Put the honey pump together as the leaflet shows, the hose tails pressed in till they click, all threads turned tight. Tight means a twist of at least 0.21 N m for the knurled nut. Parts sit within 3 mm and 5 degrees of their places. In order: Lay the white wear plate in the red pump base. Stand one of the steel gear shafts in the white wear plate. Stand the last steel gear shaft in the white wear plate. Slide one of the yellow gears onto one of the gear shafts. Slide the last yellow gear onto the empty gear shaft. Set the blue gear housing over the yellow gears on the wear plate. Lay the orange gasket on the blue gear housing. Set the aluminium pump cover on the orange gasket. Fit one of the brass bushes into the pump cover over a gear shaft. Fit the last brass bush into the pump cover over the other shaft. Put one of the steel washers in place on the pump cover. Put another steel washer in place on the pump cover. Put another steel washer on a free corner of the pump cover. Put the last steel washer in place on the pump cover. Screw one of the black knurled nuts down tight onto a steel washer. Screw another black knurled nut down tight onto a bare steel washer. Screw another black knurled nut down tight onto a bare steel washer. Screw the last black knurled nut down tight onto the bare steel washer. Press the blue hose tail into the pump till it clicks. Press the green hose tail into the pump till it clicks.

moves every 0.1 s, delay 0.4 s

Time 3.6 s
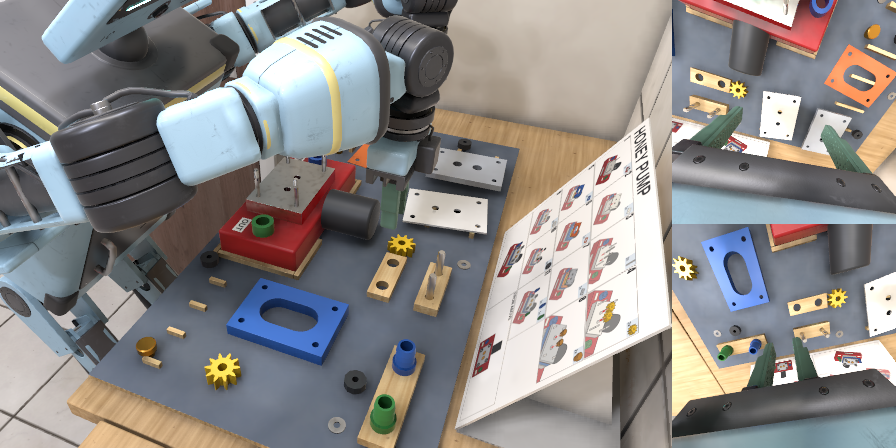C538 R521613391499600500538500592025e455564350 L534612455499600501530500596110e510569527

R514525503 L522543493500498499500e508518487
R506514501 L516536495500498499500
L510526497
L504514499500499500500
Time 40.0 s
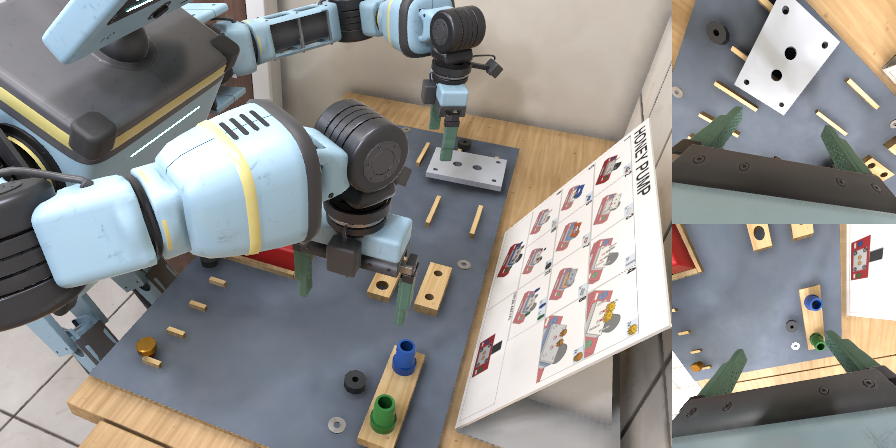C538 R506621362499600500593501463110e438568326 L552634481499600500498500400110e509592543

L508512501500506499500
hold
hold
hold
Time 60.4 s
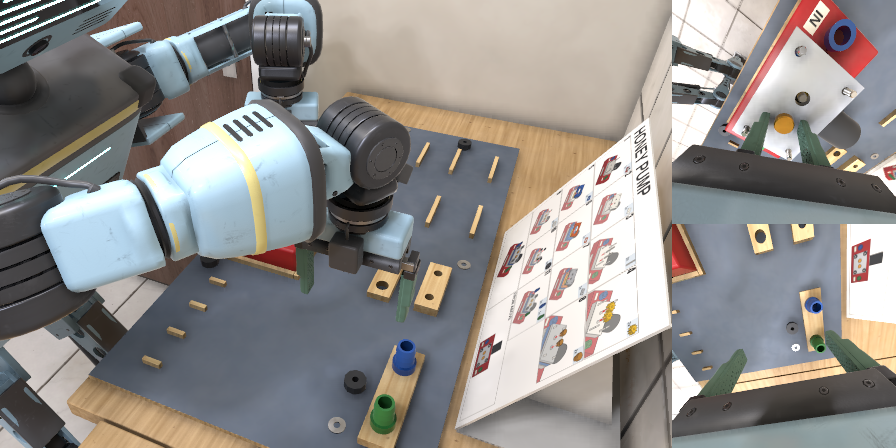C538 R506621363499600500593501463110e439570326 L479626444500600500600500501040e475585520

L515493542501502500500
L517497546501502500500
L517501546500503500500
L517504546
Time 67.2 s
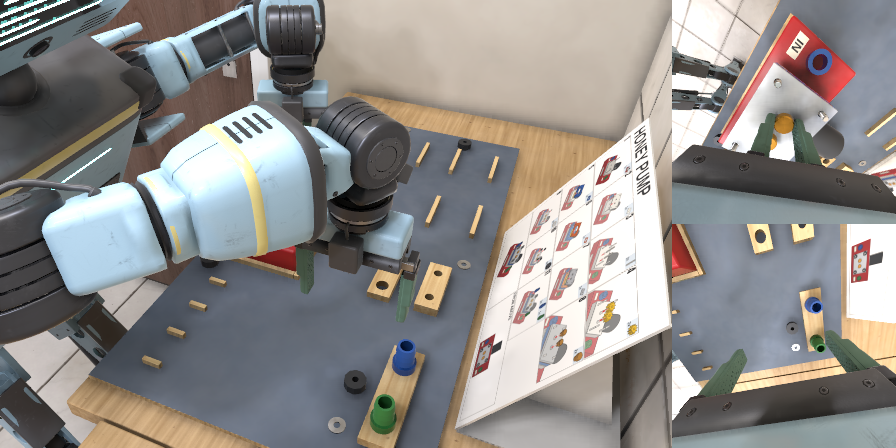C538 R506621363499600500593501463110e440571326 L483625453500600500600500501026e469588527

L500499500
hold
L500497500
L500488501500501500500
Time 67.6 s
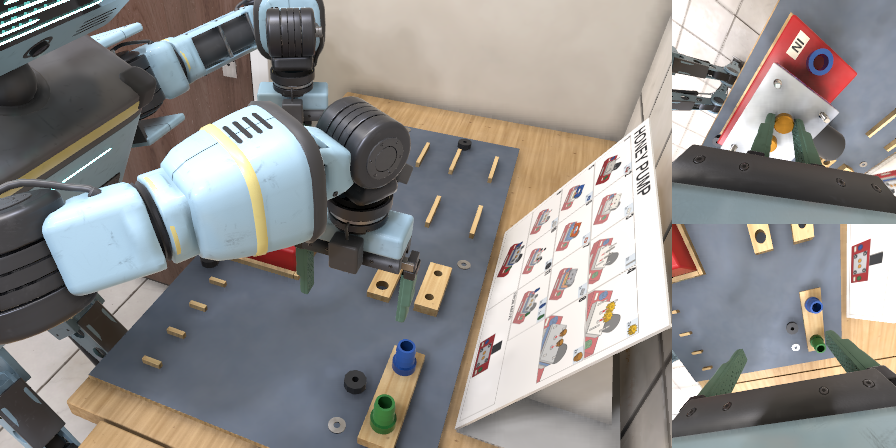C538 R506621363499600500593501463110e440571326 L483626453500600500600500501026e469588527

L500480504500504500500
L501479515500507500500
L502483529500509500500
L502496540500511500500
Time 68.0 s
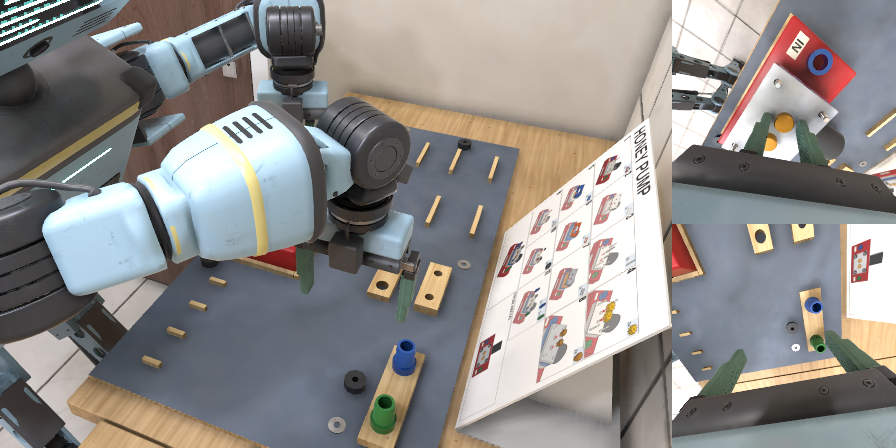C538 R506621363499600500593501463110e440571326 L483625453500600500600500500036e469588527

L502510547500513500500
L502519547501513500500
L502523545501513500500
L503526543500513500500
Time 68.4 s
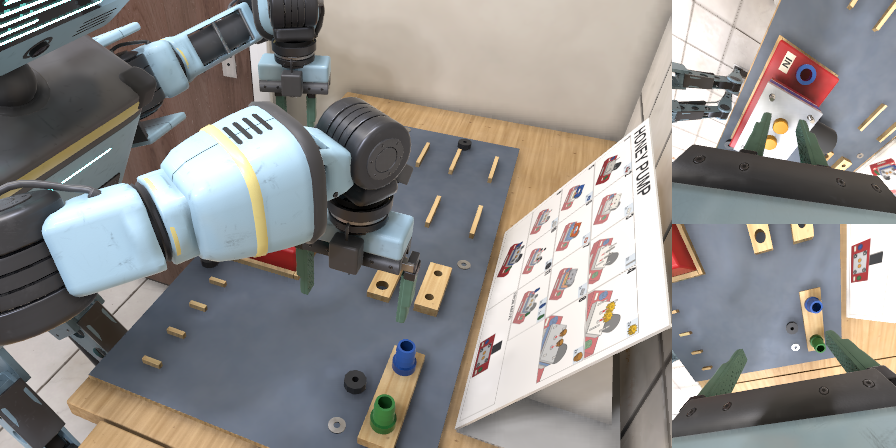C538 R506621363499600500593501463110e440571326 L483617462500600500599500489036e465588530

L503528543500513500500
Re500500500 L502529542501514500500e462517513
L502530540501514500500e465516510
L502532538500513500500e468513506
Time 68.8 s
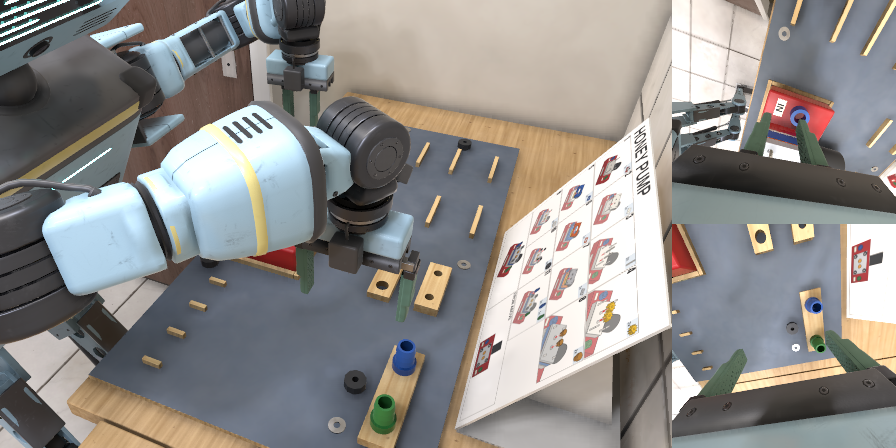C538 R506621363499600500593501463110e440571326 L484625482500600500595500470036e448596542

L502533536500512500500
L502528527500510500500
L501521516500507500500
L501511507500504499500
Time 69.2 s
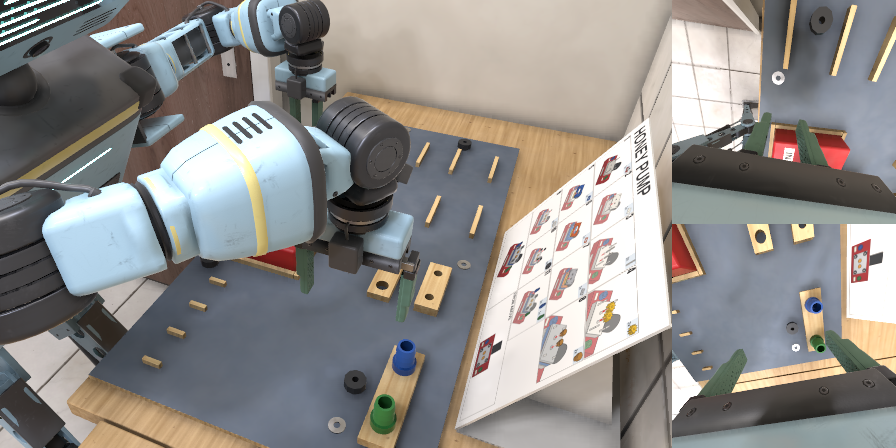C538 R506621363499600500593501463110e440571326 L485639500500600500587500451036e431603548

hold
hold
hold
hold
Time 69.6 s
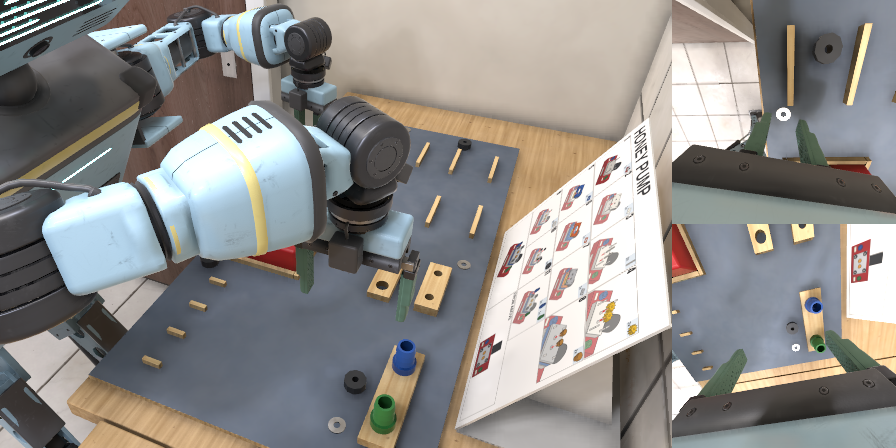C538 R506621363499600500593501463110e440571326 L486650510499600499580500440036e422606550

hold
L499504500
L499509500
L500511500
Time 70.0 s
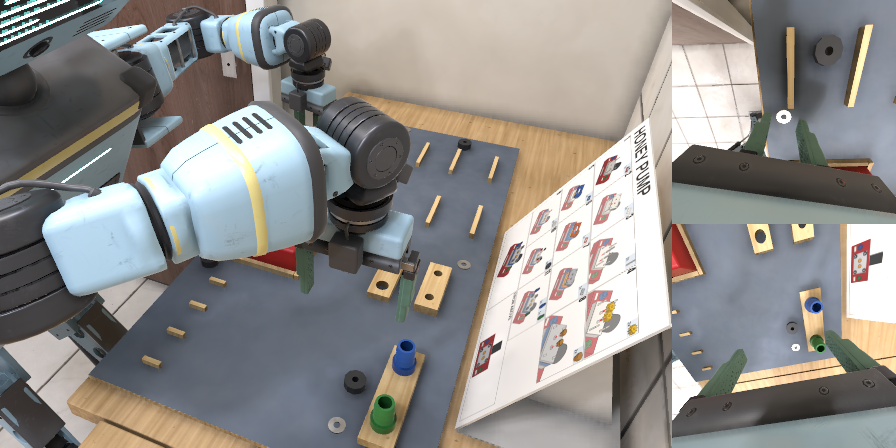C538 R506621363499600500593501463110e440571326 L486650510500600500580500440036e421606550

L501511499
L500507500
hold
hold
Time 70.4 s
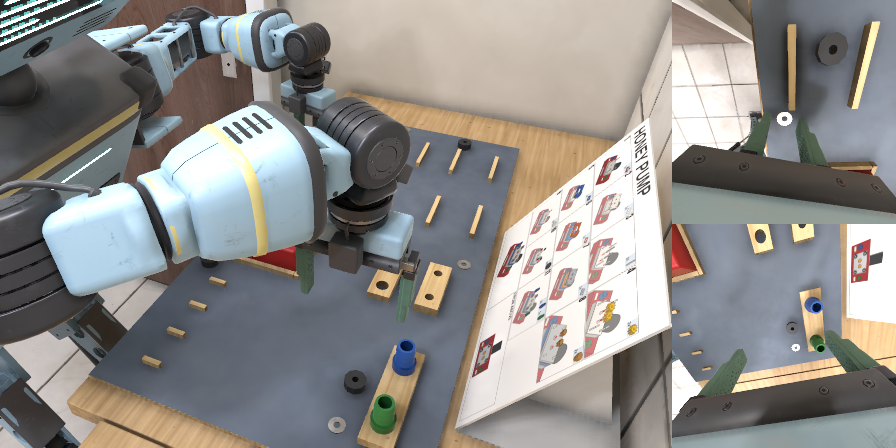C538 R506621363499600500593501463110e440571326 L486652510500600499580500440036e420606550

hold
L500501500500500500480
hold
hold
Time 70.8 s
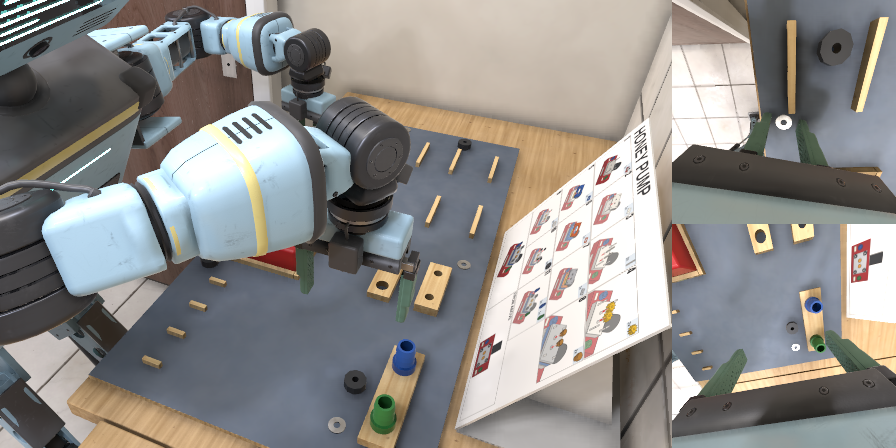C538 R506621363499600500593501463110e440571326 L486654510500600500580500440036e420606550

hold
hold
hold
hold
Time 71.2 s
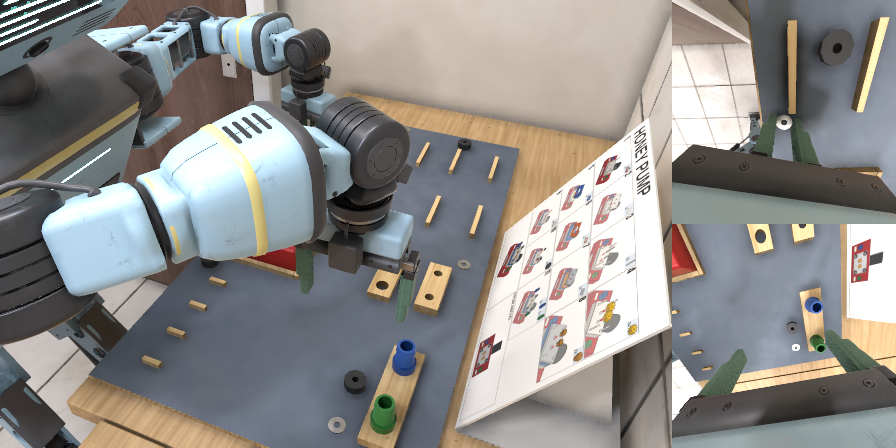C538 R506621363499600500593501463110e440571326 L486654510500600500580500440021e420606550

hold
L500495500
L500485500e503502499
L499476495e506502499
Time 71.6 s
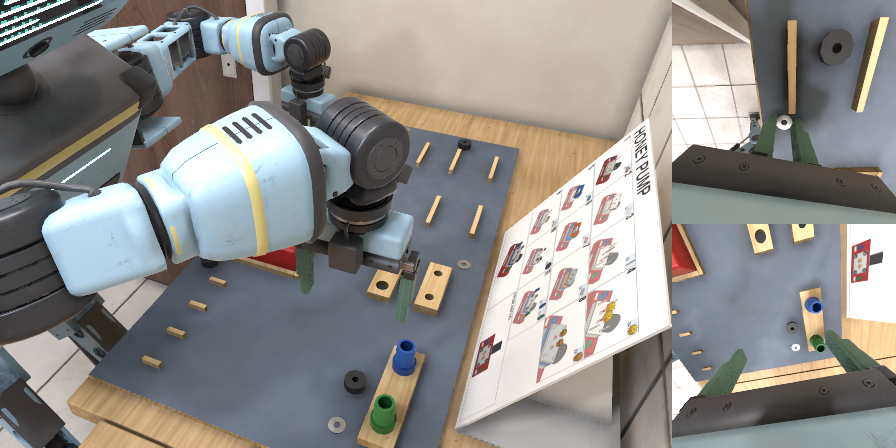C538 R506621363499600500593501463110e440571326 L486654510500600500580500440021e420606550

L498471486e513499498
L496468475e519495498
L494467466e526492496
L493467460e534489493
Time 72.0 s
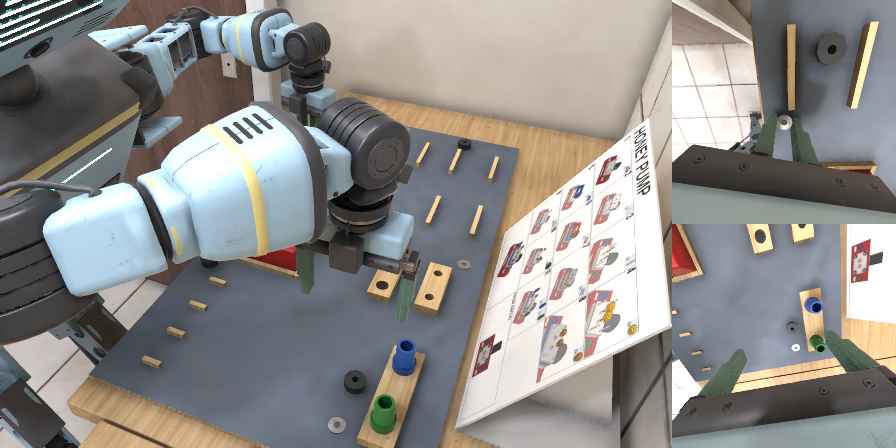C538 R506621363499600500593501463110e440571326 L486650510500600500580500440021e420606550

L493468458e537487491
L493470457
L493471456
L492475456
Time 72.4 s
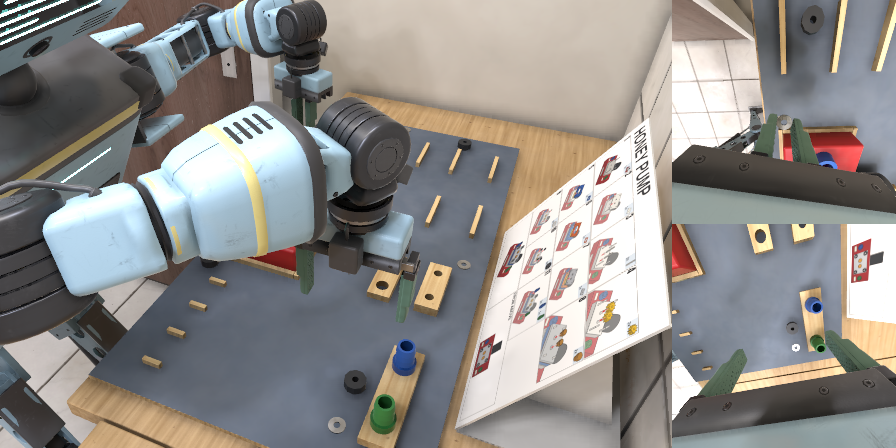C538 R506621363499600500593501463110e440571326 L484636498500600500580500440021e428604549

L492479456
L494489463
L496503476
L498509488
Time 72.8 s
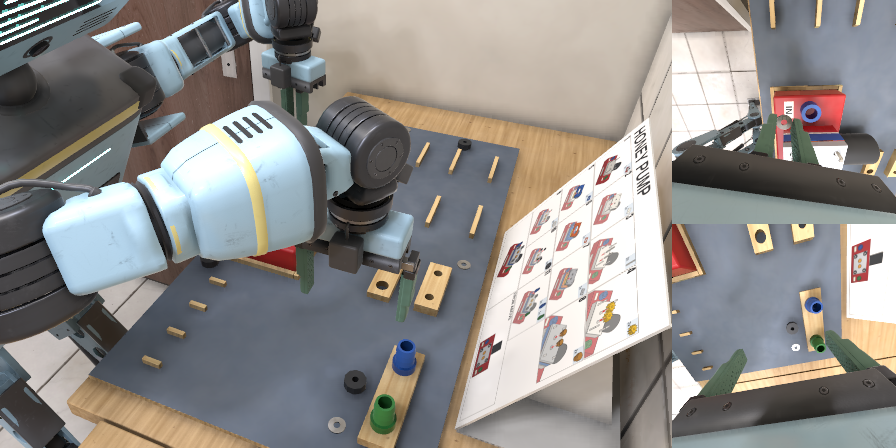C538 R506621363499600500593501463110e440571326 L481623479500600500580500440021e445598544

hold
hold
L500500500
hold
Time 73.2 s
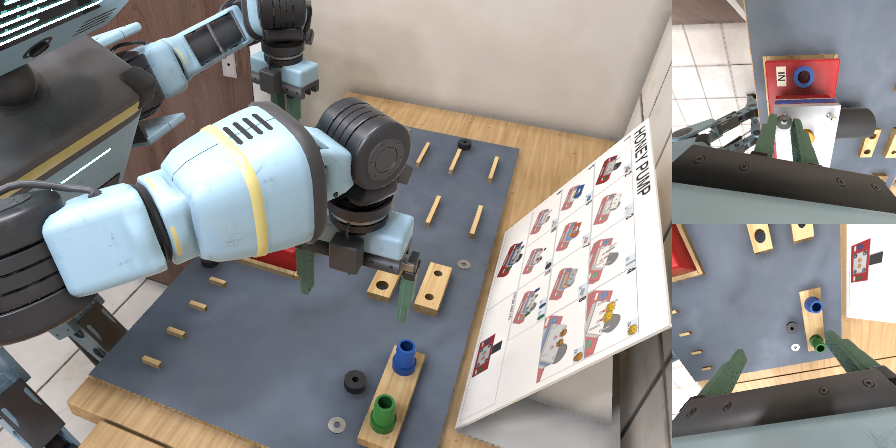C538 R506621363499600500593501463110e440571326 L478620466500600500580500440021e459591536

L500501500
L499503500
L499505500
L500506500
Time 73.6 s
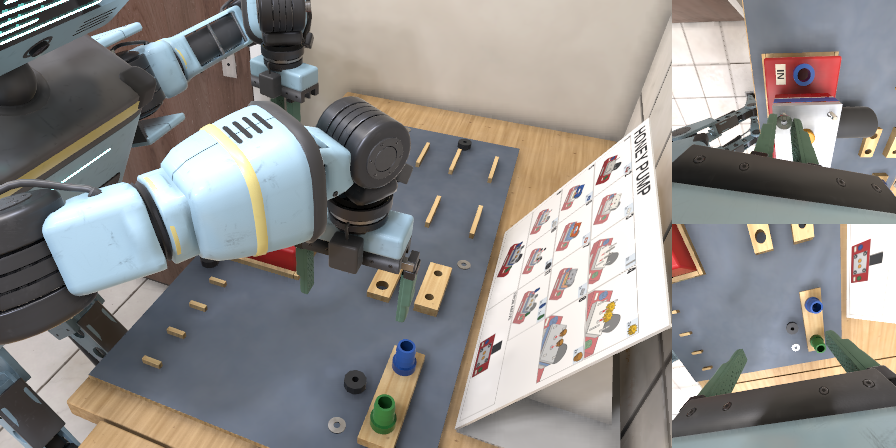C538 R506621363499600500593501463110e440571326 L478621465500600500580500440021e459591535

L500508500
L500511500
L500510500
L500505500
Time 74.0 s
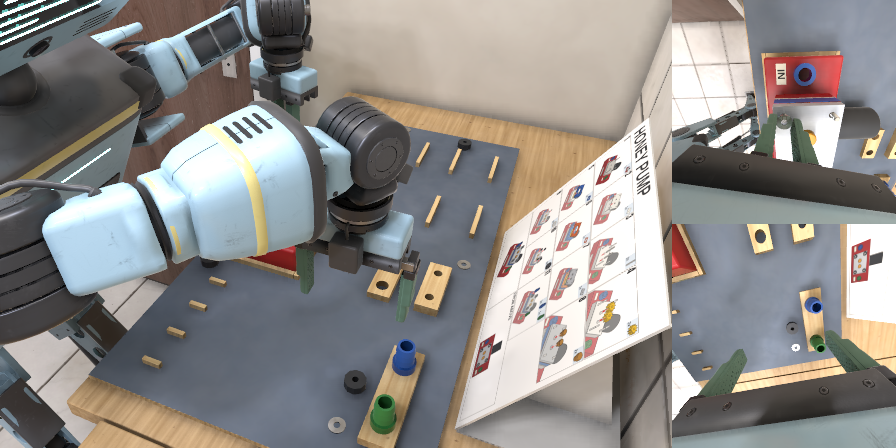C538 R506621363499600500593501463110e440571326 L478622465500600500580500440021e459592536

L500501500
hold
hold
L500500500500500500515
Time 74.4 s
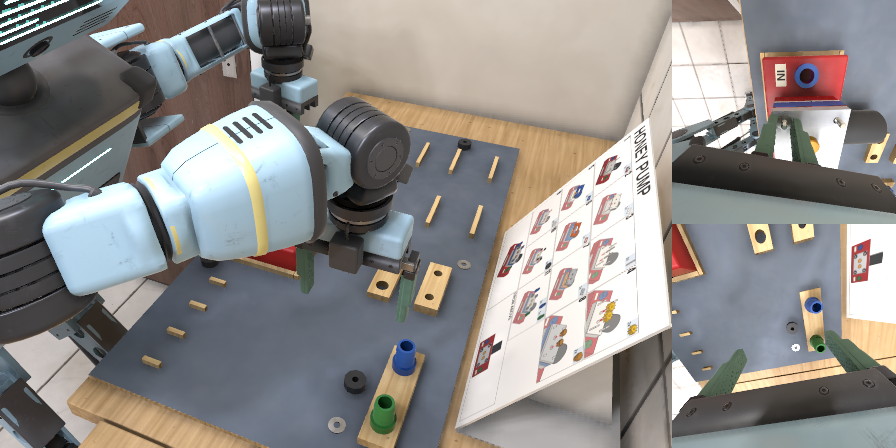C538 R506621363499600500593501463110e440571326 L478626465500600500580500440020e458593536

hold
L500499500
L500497500
L501490500
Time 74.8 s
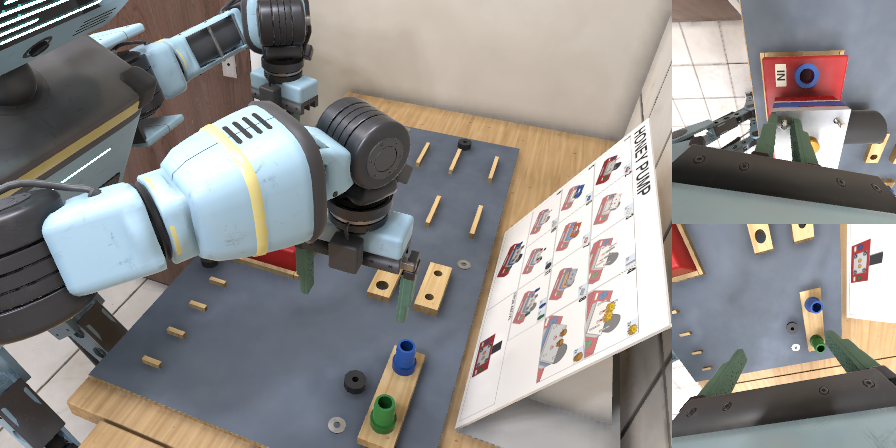C538 R506621363499600500593501463110e440571326 L478626465500600500580500440020e458593536

L503484503500501500500
L513488514500503501500
L524496525500506500500
L532504534500507500500
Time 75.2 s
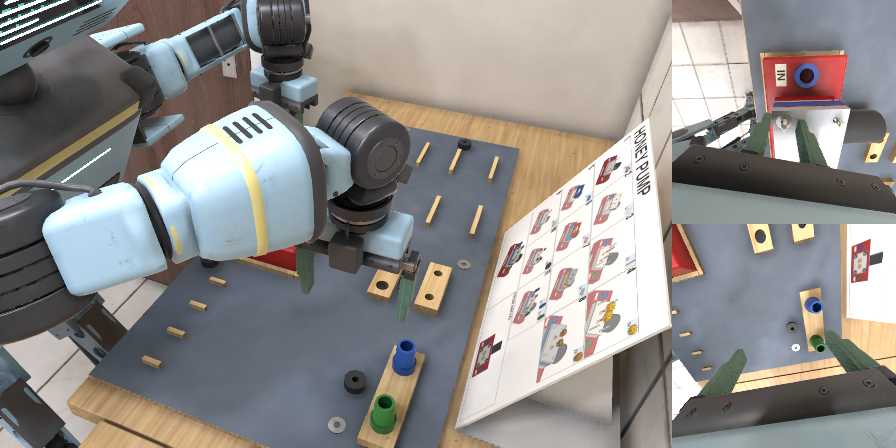C538 R506621363499600500593501463110e440571326 L478625465500600500580500440035e458593536

L535509538501508500500
L536512538501508500500
L536513538500508499500
L537514538500508499500
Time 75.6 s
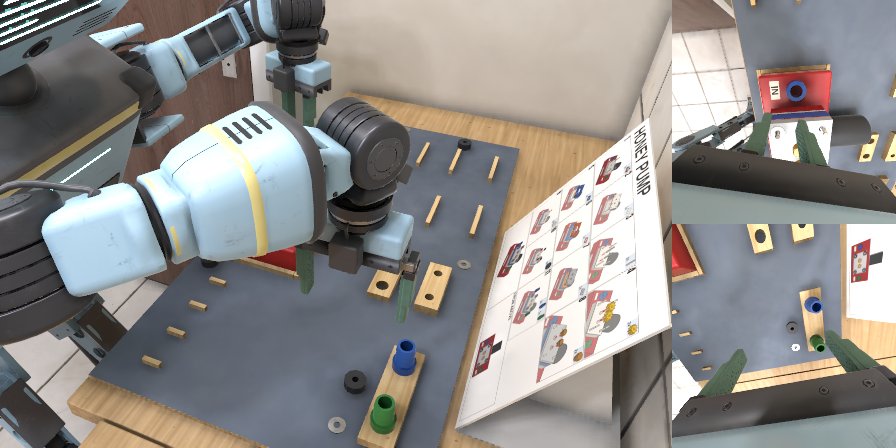C538 R506621363499600500593501463110e440571326 L485621472500600500576500435035e456593538

L536515538500509499500
L536516537500509499500
L536516537501508499500
L536517537501508499500
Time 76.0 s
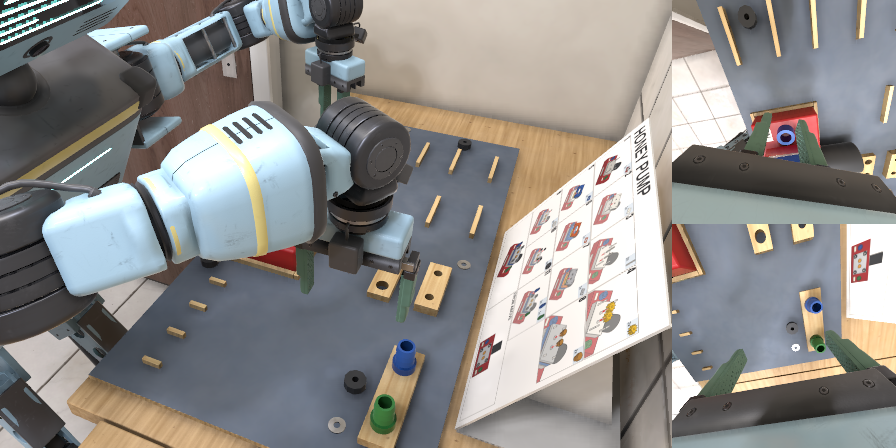C538 R506621363499600500593501463110e440571326 L501626489499600500568500426035e451596541

L536518536500508500500
L536519536500508499500
Re500500501 L536520536501509499500e516496490
L535521535501509499500
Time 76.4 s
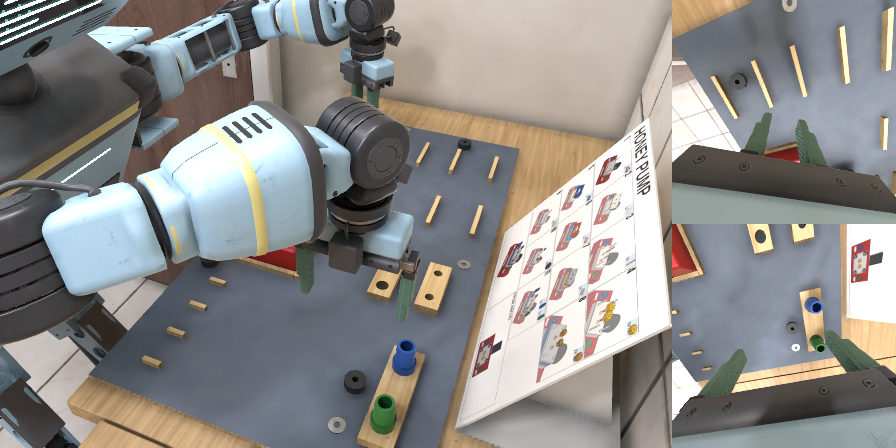C538 R506621363499600500593501463110e440571326 L517633506499600500558500418035e451597541

L534520534500508499500
L525521526500506499500
L517518516501505499500
L509510507
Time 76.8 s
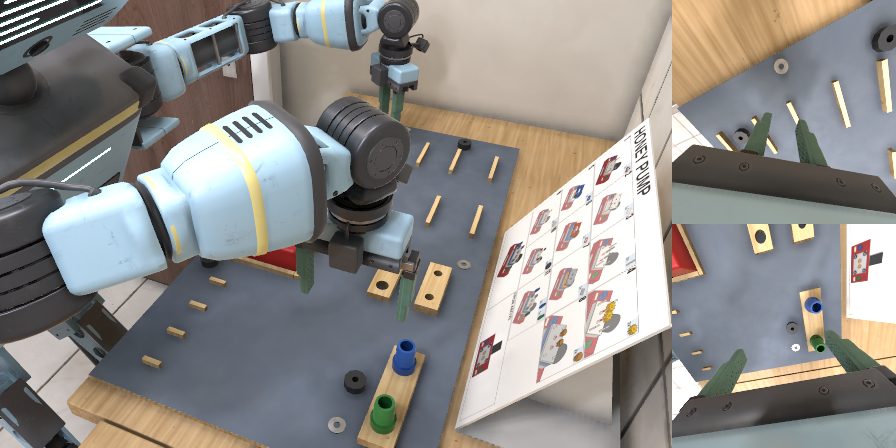C538 R506621363499600500593501463110e440571326 L532641521499600500547500412035e456597538

L503503502
hold
hold
L501505499
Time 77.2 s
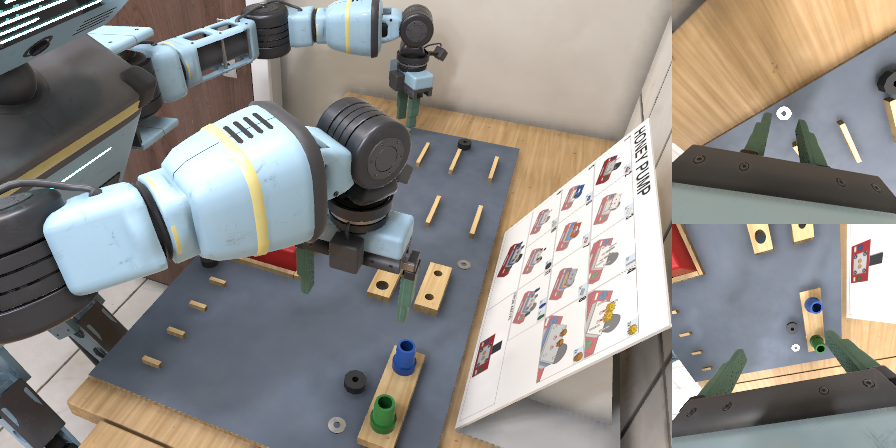C538 R506621363499600500593501463110e440571326 L541650532499600500539500408035e464597532

L501510500
L500512500
L500511500
L500507500
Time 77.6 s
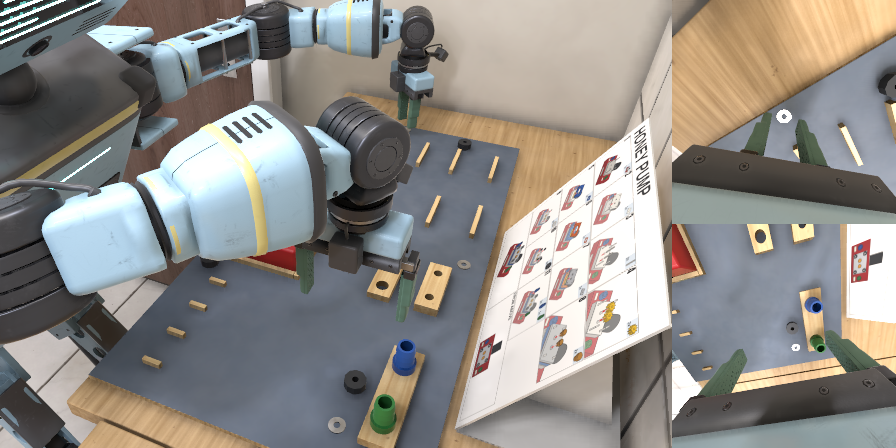C538 R506621363499600500593501463110e440571326 L542650532500600500539500408035e465597532

hold
L500502500500500500500
hold
L500502500500500500481
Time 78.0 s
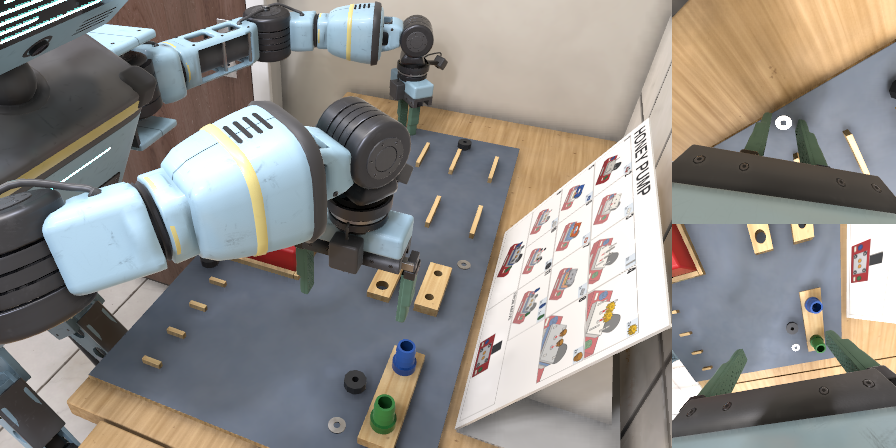C538 R506621363499600500593501463110e440571326 L542654532500600500539500408034e465598532

hold
hold
hold
hold
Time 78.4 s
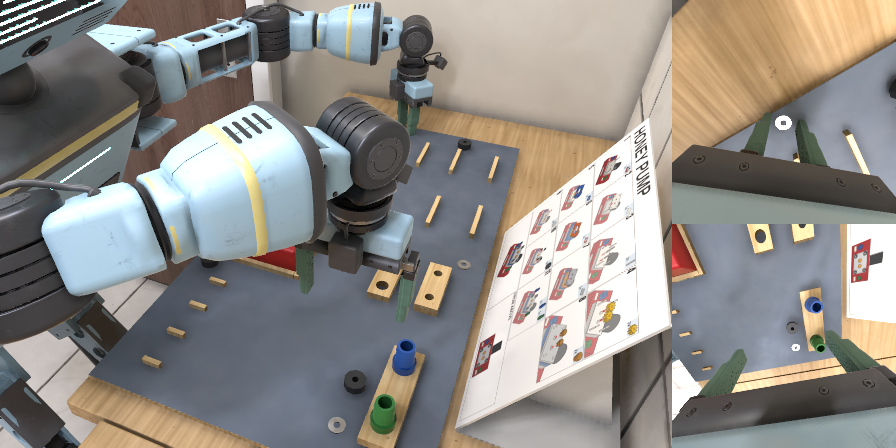C538 R506621363499600500593501463110e440571326 L542654532500600500539500408035e465598532

hold
L500500500
L500491500
L499481498
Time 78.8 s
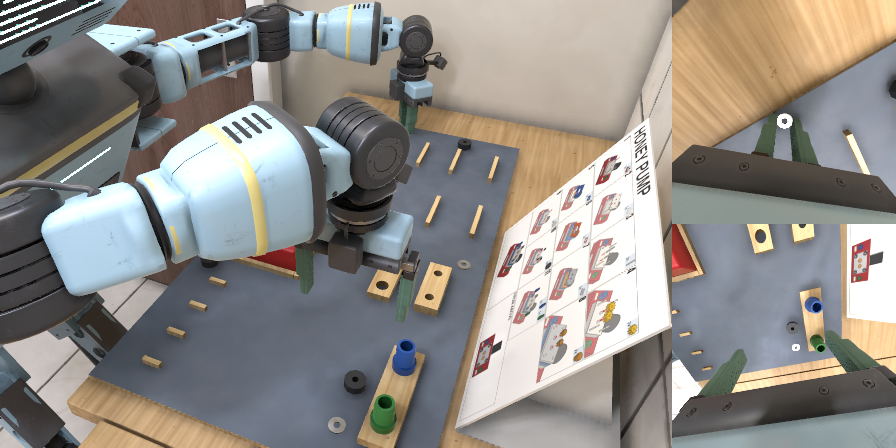C538 R506621363499600500593501463110e440571326 L542654532500600500539500408020e465598532

L492475487
L485474476
L479475468
L476476462
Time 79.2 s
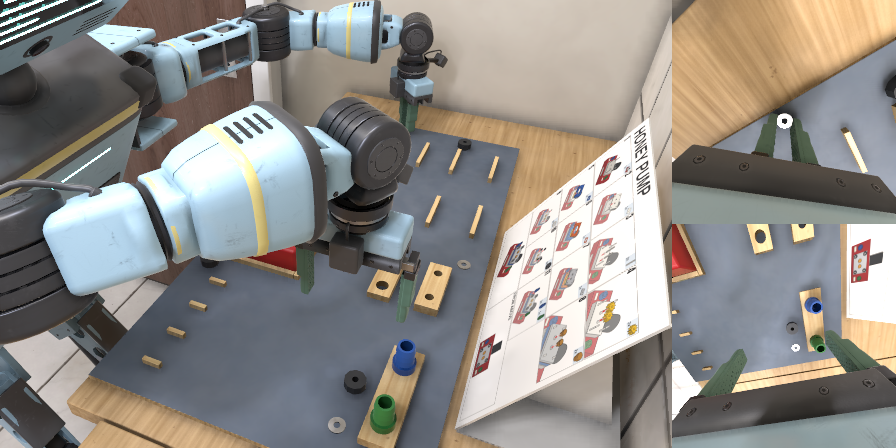C538 R506621363499600500593501463110e440571326 L542652532500600500539500408020e465598532

L474478460
L474479459
L474480458
L473481458
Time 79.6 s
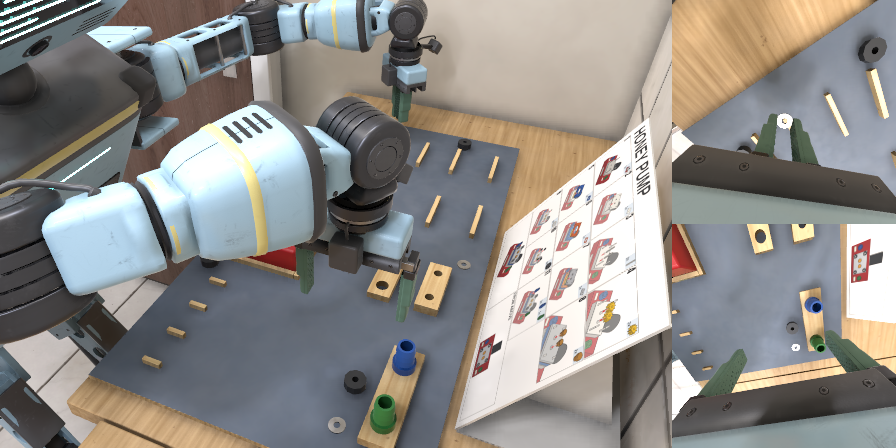C538 R506621363499600500593501463110e440571326 L535641520501600501539500408020e460597535

L473481458
Re500501500 L473482458e505492496
L473482457
L473483457
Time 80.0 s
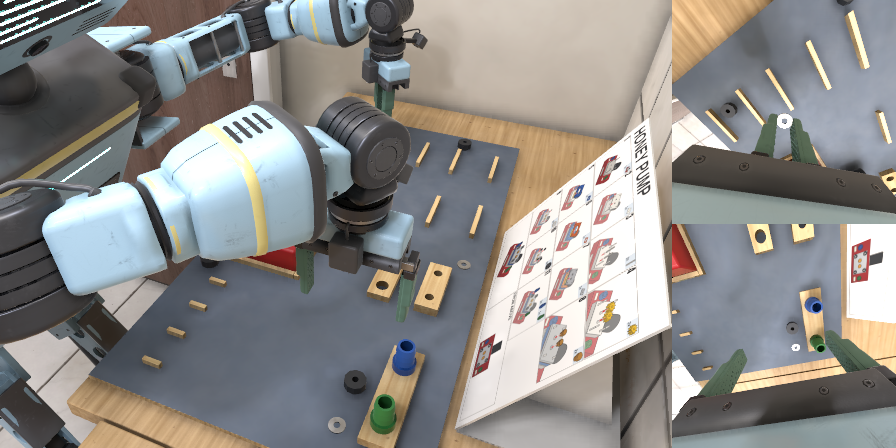C538 R506621363499600500593501463110e440571326 L523632503501600501539500408020e457596537

L473485456
L473485456
L473487457
L474491459e516487484
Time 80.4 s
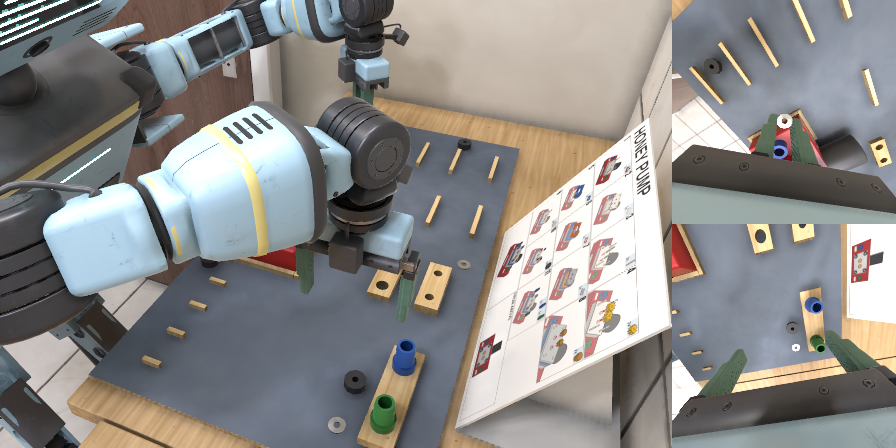C538 R506621363499600500593501463110e440571326 L511624484501600501539500408020e459594536

L481498469
L488505480
L494506491
hold
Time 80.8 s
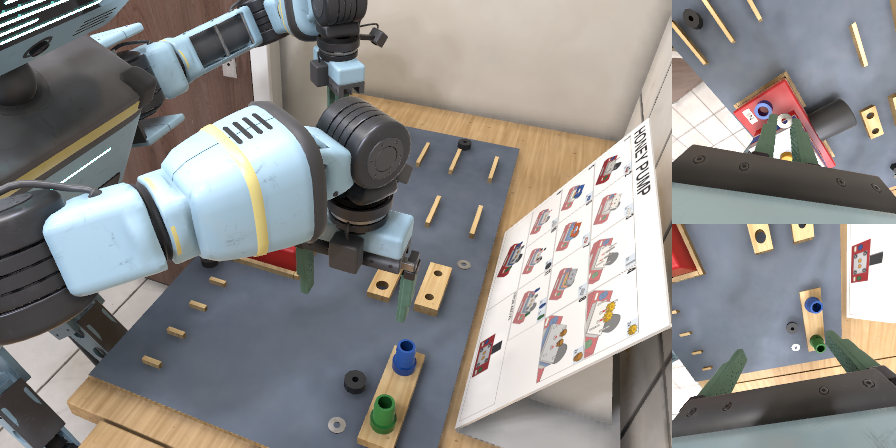C538 R506621363499600500593501463110e440571326 L499618466500600501539500408020e465590531

hold
hold
hold
R500500499 L500500499 B500501500
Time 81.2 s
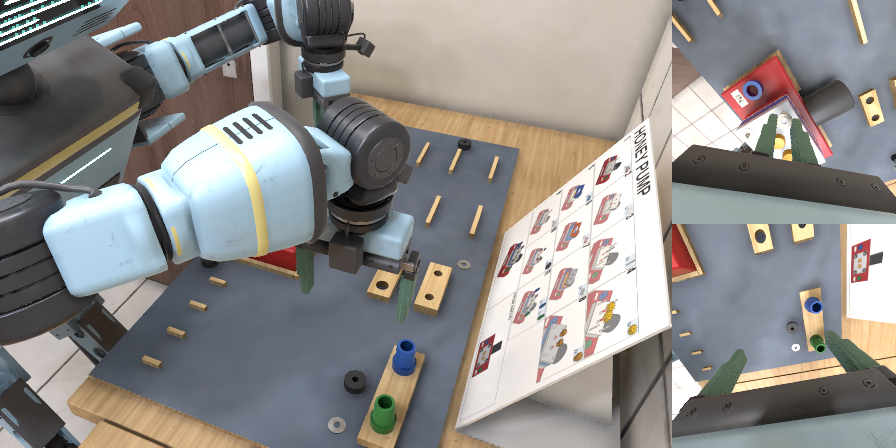C538 R506621363499600500593501463110e440571326 L495619459500600500539500408020e469587527

R499500498 L499500497 B500503500
R498500496 L498500496 B500504500
R498500495 L498500495 B500506500
R497500493e496497493 L497500493 B501508500
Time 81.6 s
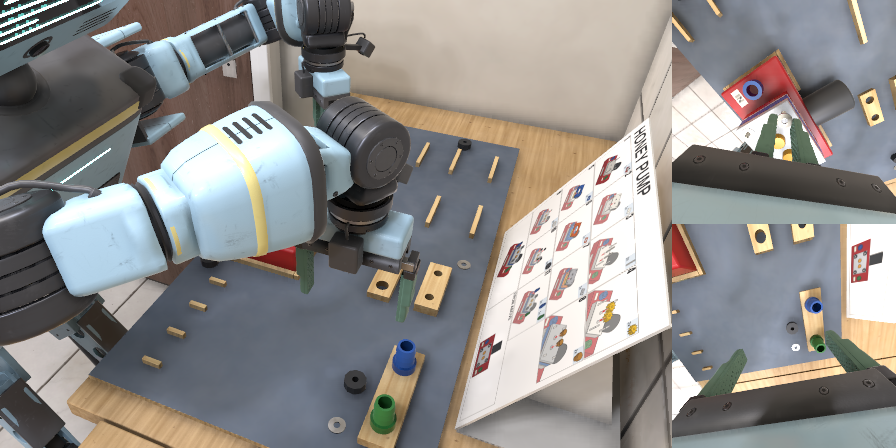C538 R506621363499600500593501463110e440571326 L495619459500600500539500408020e469588527

R496500492e495495492 L497500492 B501509499
R496500491 L496500491 B500510499
R495500489 L495500489 B500512500
R494500488 L494500488 B501513500
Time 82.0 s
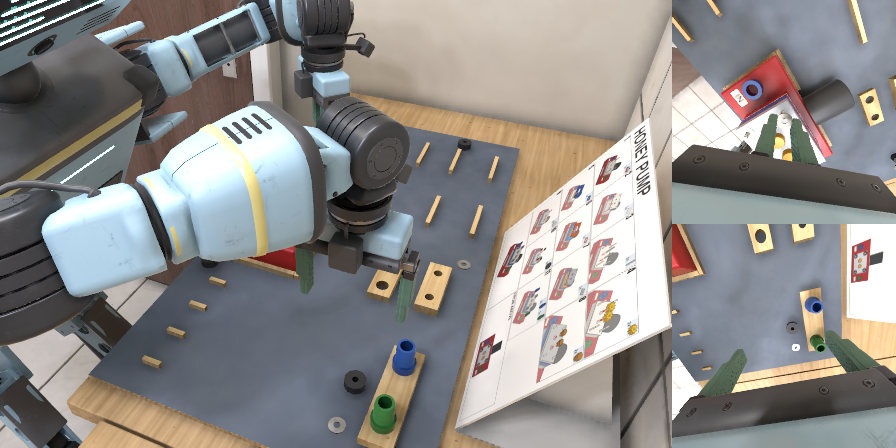C538 R506621363499600500593501463110e440571326 L495619458500600500539500408020e470587528

R495500488 L494501488 B501514500
R495500487 L494501487 B501515500
R494500486 L494500486 B500515499
R493499486 L493499486 B500516499
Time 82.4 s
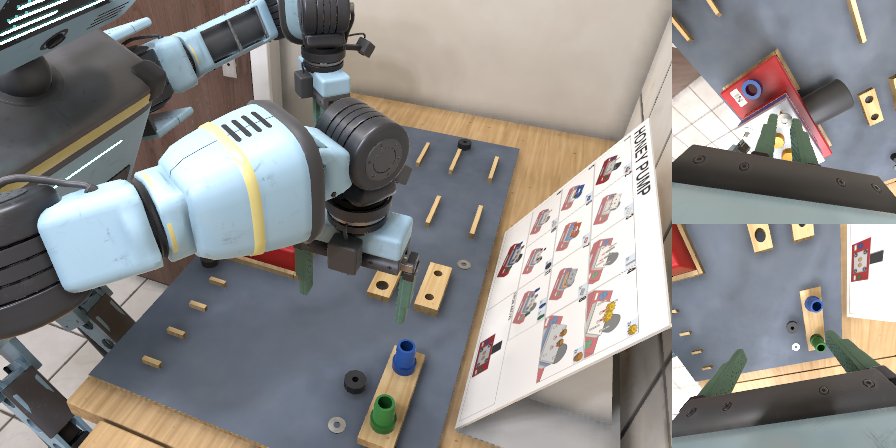C538 R506621363499600500593501463110e439570325 L495619458500600500539500408020e475586529

R493500485 L493500485 B501516500
R494500486 L493500486 B501516500
R494501486 L494501486e506493489 B501516499
R493500486 L493500486 B501516499
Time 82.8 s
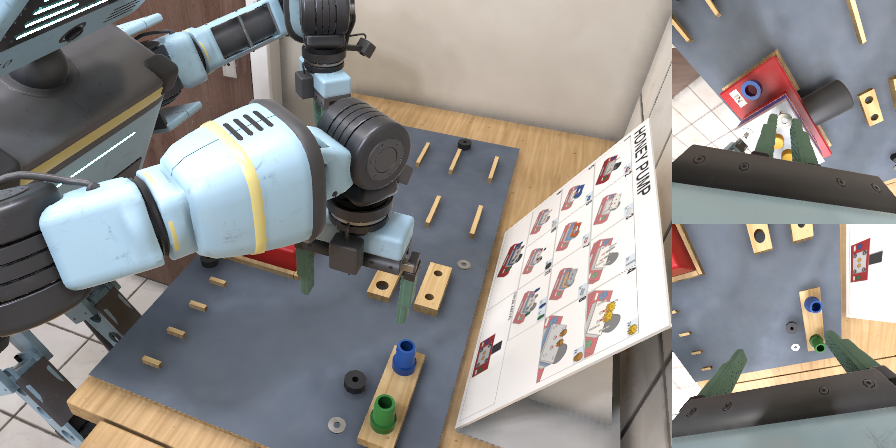C538 R506621363499600500593501463110e439569326 L495619458500600500539500408020e481585531

R493499487 L493499486 B501515500
R495500486 L494500487 B500514500
R495500487 L495500487 B500514499
R494500488 L494500488 B501513499
